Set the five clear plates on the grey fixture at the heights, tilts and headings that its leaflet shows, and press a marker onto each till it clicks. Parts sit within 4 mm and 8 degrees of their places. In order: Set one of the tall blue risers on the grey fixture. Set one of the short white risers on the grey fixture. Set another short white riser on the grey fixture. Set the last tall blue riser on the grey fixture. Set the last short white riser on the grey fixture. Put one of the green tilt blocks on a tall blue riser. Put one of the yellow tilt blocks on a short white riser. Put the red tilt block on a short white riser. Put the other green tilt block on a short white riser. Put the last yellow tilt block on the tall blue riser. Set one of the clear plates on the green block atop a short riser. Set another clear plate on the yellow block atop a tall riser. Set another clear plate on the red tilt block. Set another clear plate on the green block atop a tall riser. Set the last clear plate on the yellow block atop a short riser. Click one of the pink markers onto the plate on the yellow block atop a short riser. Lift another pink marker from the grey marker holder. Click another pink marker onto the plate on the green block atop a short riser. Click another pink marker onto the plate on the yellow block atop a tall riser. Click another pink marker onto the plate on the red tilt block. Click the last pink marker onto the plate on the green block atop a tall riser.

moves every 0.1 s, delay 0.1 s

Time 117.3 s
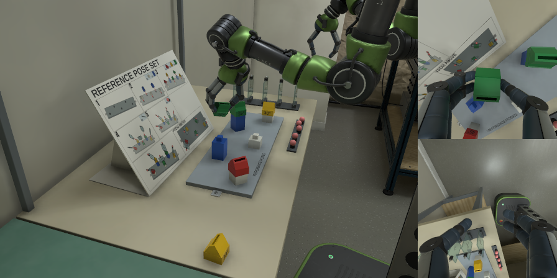C529 R623596608498599490587497450054t500464645i512535646m488535646e658568525 L514609498467594511590527533035t500526645i512474646m488474646e587568438

L521508492490536517500
L521506492489536515500
L520505492488537514500m500512497
L520504492486537513500
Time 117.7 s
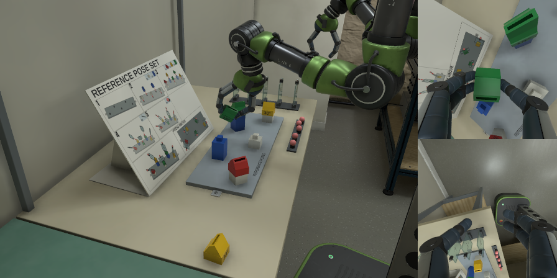C529 R623596608498599490587497450054t500464645i512535646m488535646e658568525 L521612496454587518587548491035t500526645i512474646m488474646e596568432

L519504492485537512500
L519503492484537510500
L519502492484537509500
L518502492483537508500
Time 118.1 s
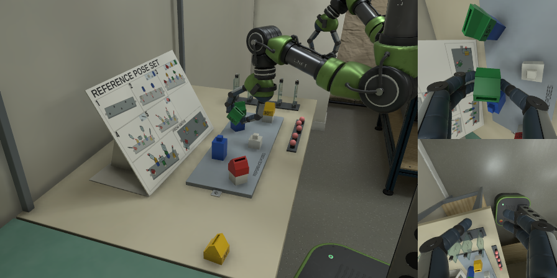C529 R623596608498599490587497450054t500464645i512535646m488535646e658568525 L527614494451583525566554448035t500526645i512474646m488474646e601568426

L518502492482536507500
L517502493480536506500
L517503493479536506500
L516504493478536505500
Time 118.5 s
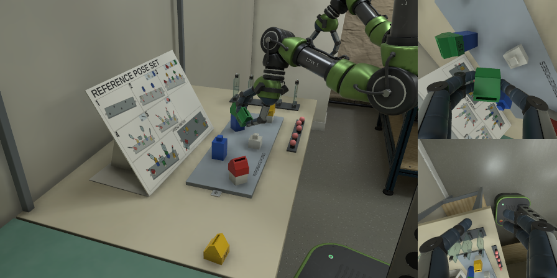C529 R623596608498599490587497450054t500464645i512535646m488535646e658568525 L533614491455585528532544416035t500526645i512474646m488474646e603567421

L515506494478535505500
L514508494478534504500
L512511495480532504500
L509511497483526503500
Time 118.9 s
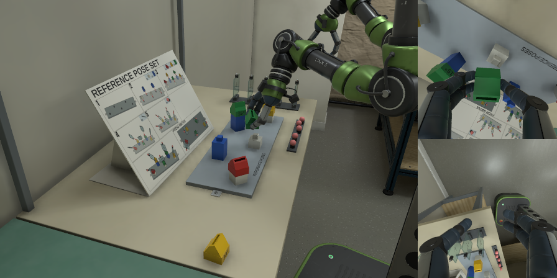C529 R623596608498599490587497450054t500464645i512535646m488535646e658568525 L538617489461589523491521403035t500526645i512474646m488474646e603566418

L506510497487520502500
L504506499492512501500
hold
hold
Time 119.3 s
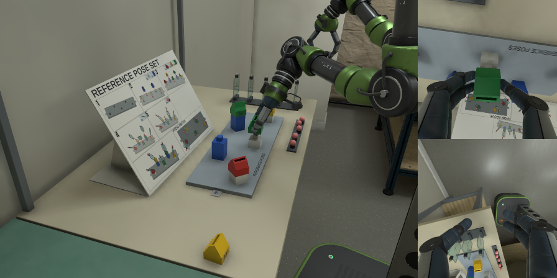C529 R623596608498599490587497450054t500464645i512535646m488535646e658568525 L541620489464591518465504406035t500526645i512474646m488474646e602566416

hold
hold
L501501500499500501500
L501503500497500502500
L501504500497500502500
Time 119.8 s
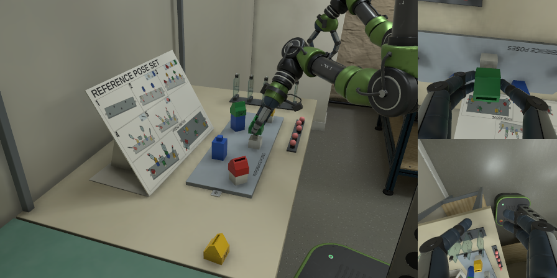C529 R623596608498599490587497450054t500464645i512535646m488535646e658568525 L541621489463591517464503407035t500526645i512474646m488474646e602566416

L501505500
L501506499
L501507499
L500508499
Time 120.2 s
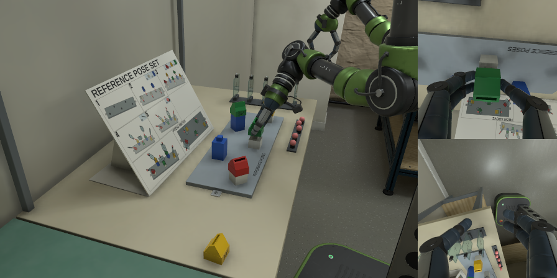C529 R623596608498599490587497450054t500464645i512535646m488535646e658568525 L541623489462591515464500407035t500526645i512474646m488474646e601566417

L500509499
L500508499
L500507499
hold
